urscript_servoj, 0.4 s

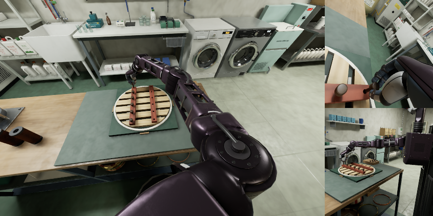R joints 75 32 -69 41 86 -52 -23, 689 -252 107, 2 0 -100, 91 41 2, 11, tips 13 26 104, 20 49 105, 5 49 105, -8 36 47, -18 35 42. Torso joints 634. Base. Head -38 52. Camera 111 -49 569, 49 -38 -78, -62 -78 0
servoj([1.3023, 0.5622, -1.2080, 0.7092, 1.4938, -0.9068, -0.3963])
rq_move(221)
set_thumb([0.013, 0.026, 0.104])
set_index([0.020, 0.049, 0.105])
set_middle([0.005, 0.049, 0.105])
set_ring([-0.008, 0.036, 0.047])
set_little([-0.018, 0.035, 0.042])
set_torso([0.634])
set_base([0.000, 0.000, 0.0000])
set_head([-0.6682, 0.8996])

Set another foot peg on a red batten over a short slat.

servoj([1.2800, 0.5441, -1.1990, 0.6766, 1.4970, -0.8853, -0.4235])
rq_move(255)
set_thumb([0.015, 0.044, 0.098])
set_index([0.018, 0.040, 0.102])
set_middle([0.005, 0.041, 0.101])
set_ring([-0.008, 0.035, 0.047])
